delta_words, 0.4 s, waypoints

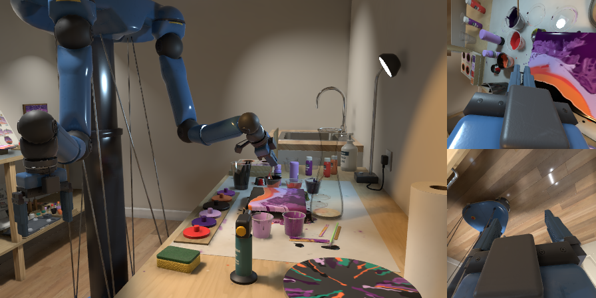R -413 294 791, 0 100 0, -58 0 -81, 94. L 192 261 1357, 47 71 52, -10 63 -77, 9. Base. Camera 426, 0 15 99, 100 1 0

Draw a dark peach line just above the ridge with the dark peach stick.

R right 0 L left 16 down 27 near 11 tipaway 4 ccw 9 tipright 6 close 9
